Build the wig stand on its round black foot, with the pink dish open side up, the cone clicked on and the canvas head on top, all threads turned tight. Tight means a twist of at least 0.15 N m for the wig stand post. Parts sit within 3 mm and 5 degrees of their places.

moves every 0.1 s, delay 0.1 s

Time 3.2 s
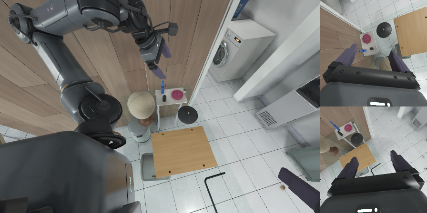C558 R584574248514574565598499480094e561546134 L507576347546587519476533409094e405539346 E577558

hold
B501499502
B503498507
B505496515
B508493523
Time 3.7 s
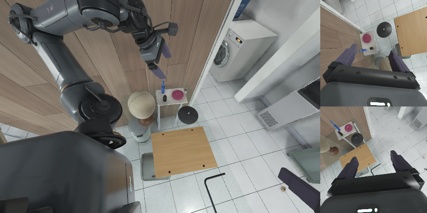C558 R584574248514574565598499480094e561546134 L507576347546587519476533409094e405539346 E577558

B510491530
B513489537
B515487544
B518485550
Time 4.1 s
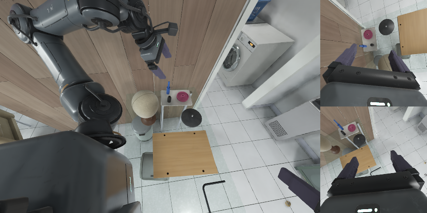C558 R584574248514574565598499480094e561546134 L507576347546587519476533409094e405540346 E577558

B520484555
B522483561
B523482566
B525480570
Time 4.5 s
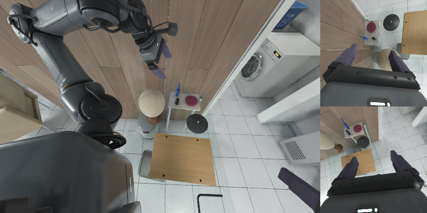C558 R584574248514574565598499480094e561546134 L507576347546587519476533409094e405540346 E577558

B527479573
B528478576
B528478579
B529478581
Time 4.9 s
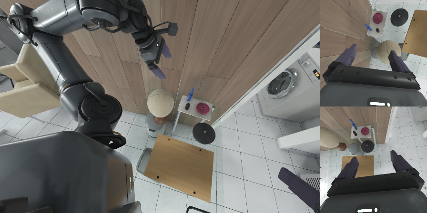C558 R584574248514575565598499480094e556546132 L507576347546587519476533409094e407540348 E577558

B530478582
B530477582
B529477581
B529477580
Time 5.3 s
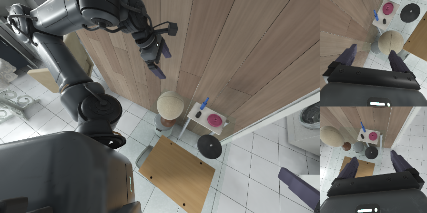C558 R584574248514575565598499480094e561546134 L507576347546587519476533408094e405540346 E577558

B529478579
B528479576
B526480573
B524481569
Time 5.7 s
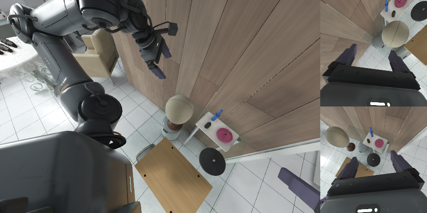C558 R584574248514575565598499480094e561546134 L507576347546587519476533409094e405540346 E577558

B523482565
B522482560
B520484554
B517486549
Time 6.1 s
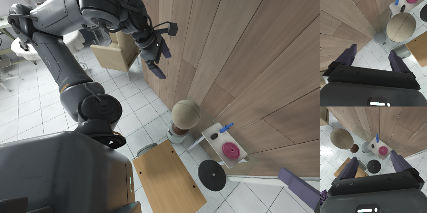C558 R584574248514575565598499480094e558546133 L507576347546587519476533408094e407540347 E577558

B515488543
B512490536
B510491529
B507493521
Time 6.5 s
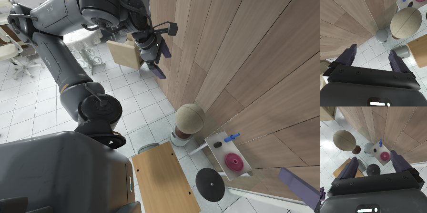C558 R584574248514575565598499480094e559546133 L507576347546587519476533409094e406540346 E577558

B505496514
hold
hold
hold
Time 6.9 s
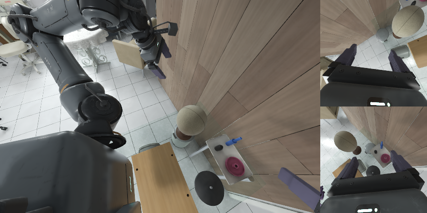C558 R584574248514574565598499480094e561546134 L507576347546587519476533409094e405539346 E577558

hold
hold
E490501
E467503
E435506
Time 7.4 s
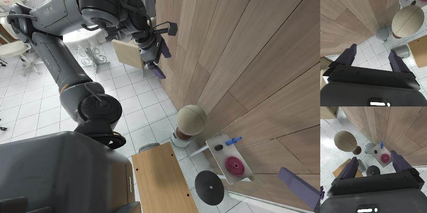C558 R584574250512574566598499483094e563546135 L504576347546587520478533408094e403539344 E575558

E402510
E376512
E361514
E357514
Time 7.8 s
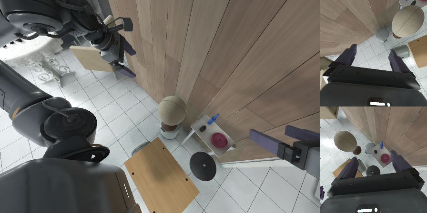C561 R565574289479574563594499533094e602546179 L448575335530587540526533409094e361539283 E546561

E366513
E386511
E417508
E452505
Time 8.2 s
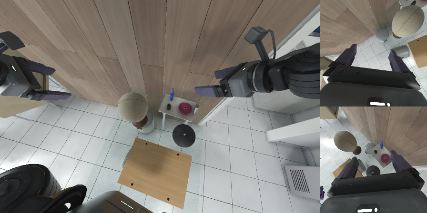C564 R528573315450574544565499576094e616545238 L403574296506587549568533434094e355538207 E516564

hold
hold
hold
hold
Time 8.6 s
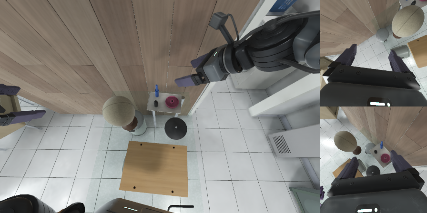C564 R522573317447574540559499581094e615545247 L399574288502587550573533440094e358538196 E512564

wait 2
R504504500 L501501501500500498500e500501497
R509510499 L502503503500500495464e501502494
R516519499501501501500 L503506505500499492500e501503491
R523527499 L504509506500499488500e501507489
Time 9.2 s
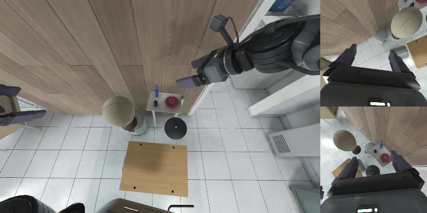C564 R525576317447574540559499580094e619548245 L400575289507586550575529440094e358538194 E512564

R530534498501501501500 L505511508501499485500e497516491
R534537498500501501500 L505512510501499483500
R536539498500501501500 L506512511501499482500
R536540498500501501500 L506512512500498482500
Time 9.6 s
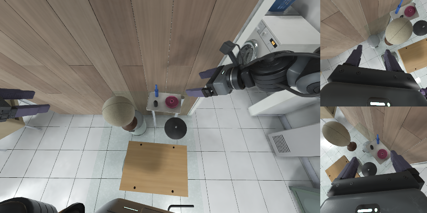C564 R540593316446573542561499579094e628559234 L402581294529581551581508442058e356547191 E512564

R536540497500501501500 L506513512500498482500
R536539498 L506515513500498482500
R536540498 L506515513500498482500
R536539498501501501500 L506515514500498482500
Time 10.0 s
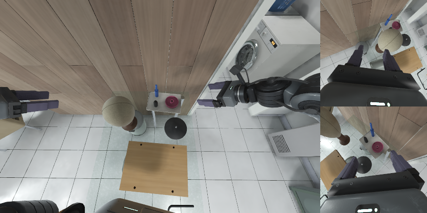C564 R554609315446572543562500579094e634567223 L404587299546572551582487444058e354555190 E512564

R536540497 L506517515499498482500
R535539498500501501500 L506518517499498482500
R531535499 L507519520499497482500
R527529499500501500500 L509522521498497482500
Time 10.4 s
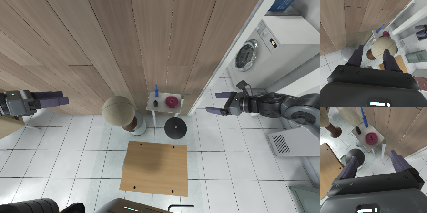C564 R570626314445571544563500578094e637573214 L407594306563557552577464446058e353561193 E512564

R519520499501502500500 L510525525497497483500
R512513499 L511527529496497484500
R506506500 L514529532495496486500
L517531535494496489500
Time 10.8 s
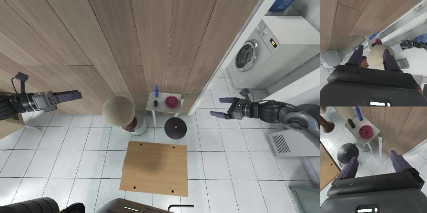C564 R577634314446571545564500577094e638575211 L412606318574543552567443452058e350566206 E512564

R500500500 L521530537493497492500
L524529537492497496500
L528525536491497500500
L532520535490498504500
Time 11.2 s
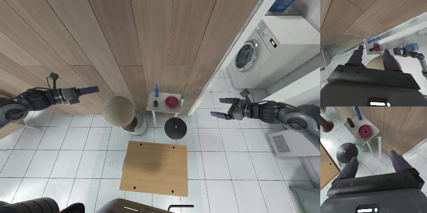C564 R578634314446571545564500577094e638575211 L422619334576541551562431463058e350569229 E512564

L537514533490498507500
L540510529489498510500
L542506524489499512500
Re500500499 L542503521489499513500e527493556
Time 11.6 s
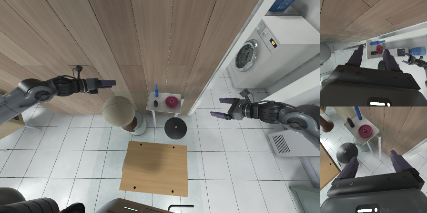C564 R578634314446571545564500577094e638575211 L438625348569557545571434475058e357571253 E512564

L542501516489499514500
L541499512489499515500
R500500500 L539502509489500516500
L538502508490500516500
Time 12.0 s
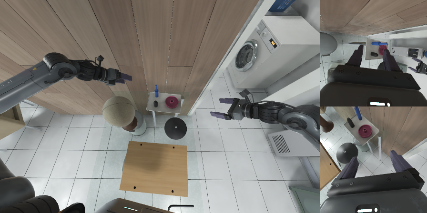C564 R577635314446571545564500577094e638575211 L457626354554577534584447486058e374566277 E512564

L538503505490499515500e555479543
Re500496501 L537505504489499515500e561476538
L535508504490499516500e565481533
L535512503490499516500e571487528
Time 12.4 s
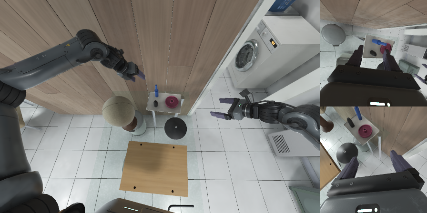C564 R577634314446571545564500577094e638573211 L473627357534592520594467494058e400556294 E512564

L535517502490499515500e576490522
L533519502490498515500e582490514
L528520502492498514500e579493506
L522519502494498512500e571499499
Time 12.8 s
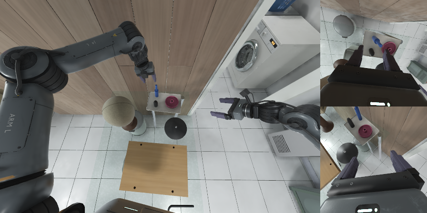C564 R577634314446571545564500577094e638573211 L488635358511599506599489500058e434553301 E512564

L515515501495499508500e553504496
L509510501497499505500e534508496
L503505501e516505498
Le503503500
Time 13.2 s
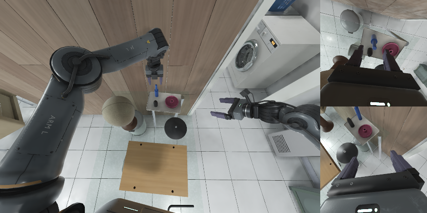C564 R578634314446571545564500577094e638573211 L494641358500600500600500503058e451555299 E512564

hold
hold
L501505500
L501511500
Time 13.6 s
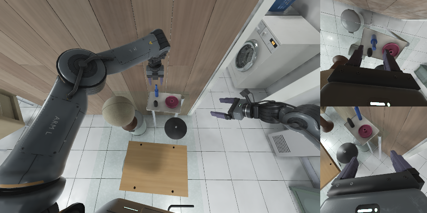C564 R577634314446571545564500577094e638573211 L493641359500600500600500503058e451556299 E512564

L500520500
L500528500
L501533500
L501534500
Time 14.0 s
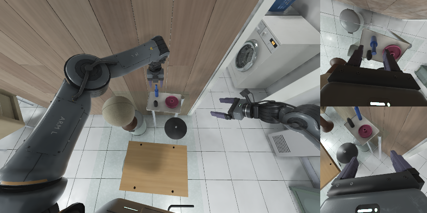C564 R577634314446571545564500577094e638573211 L494651358500600500600500503058e453563300 E512564

L500530500
L500523500500500500461
L500515501
L500508500
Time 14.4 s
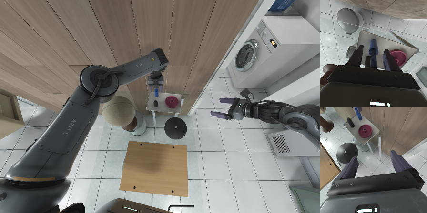C564 R577634314446571545564500577094e638573211 L494663359500600500600500503058e455570300 E512564

L500503500
hold
hold
hold
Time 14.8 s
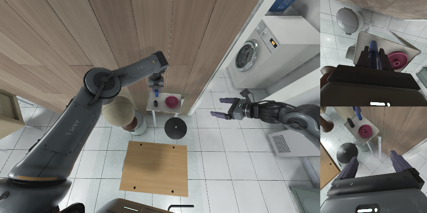C564 R577634314446571545564500577094e638573211 L494664359500600500600500503027e455570300 E512564

hold
hold
L502495498500499500500
L505490494500498500500
L510485489500496500500
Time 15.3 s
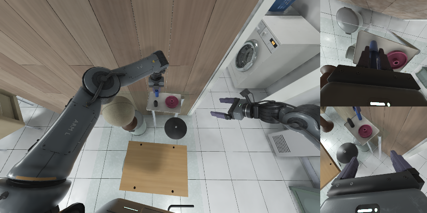C564 R577634314446571545564500577094e638573211 L495662357500600500600500504027e454568300 E512564

L516481482500493500500
L523478475500491500500
L527479468500490500500
L528483463500490500500e499484499
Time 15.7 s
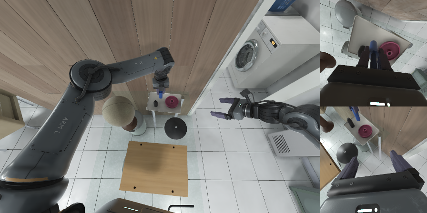C564 R578634314446571545564500577094e638573211 L506653345500600501598500519027e451562300 E512564

L524488460499490500500e501482498
L521492457499490500500e499483498
L517495453500490500500e497488499
L516497452500490500500e497495500
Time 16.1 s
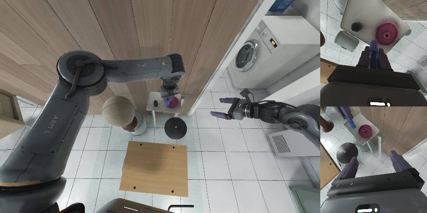C564 R577634314446571545564500577094e638573211 L514650328500600501595500531027e450555300 E512564

L516498452499489500500e502496499
L517500451499489500500e508493497
L518501453500490500500e511497497
L516502459499491500500e513500497
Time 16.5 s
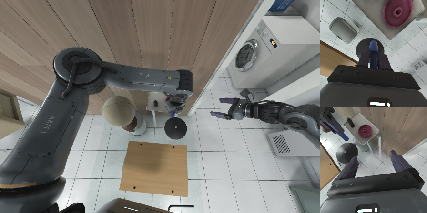C564 R577634314446571545564500577094e638573211 L521649306500600501589500546027e453554299 E512564

L514502467499493500500e515494495
L510503477500495500500e513493495
L506503486500497500500
L503501494
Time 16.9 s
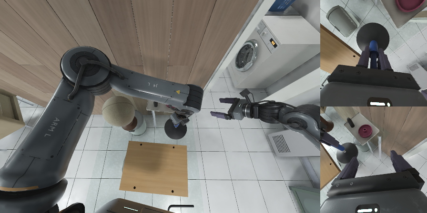C564 R577634314446571545564500577094e638573211 L526651295500600500584500554027e458552297 E512564

L501500498
hold
L500500500500499500500
hold
hold
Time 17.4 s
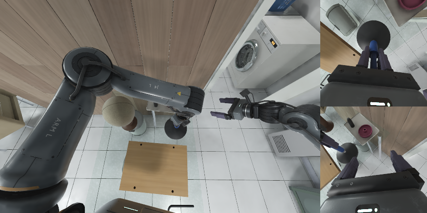C564 R577634314446571545564500577094e638574211 L526651295500600500584500554027e459553297 E512564

L500502501
L500504501
L500507500
L500509500
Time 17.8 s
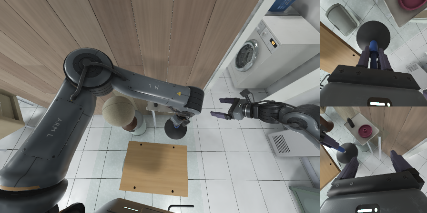C564 R577634314446571545564500577094e638574211 L526652295500600500584500554027e459554297 E512564

L500510500
L500509500
L500506500
L500503501
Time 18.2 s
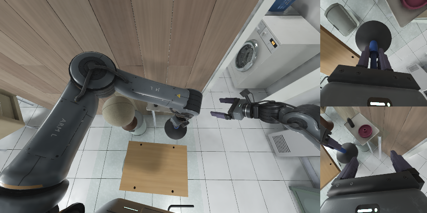C564 R577634314446571545564500577094e638573211 L526656295499600500584501554027e459556297 E512564

L501503501
hold
hold
L500503501500516500500
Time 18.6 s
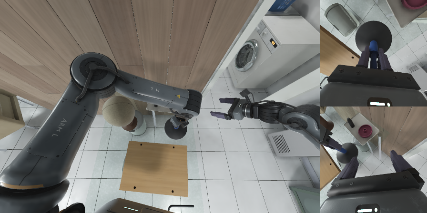C564 R577634314446571545564500577094e638574211 L526656295500600500584500554027e460556297 E512564

L500503501500533500500
L500503501500544500500e505487496
L501503501500551500500
L500503501500554500500
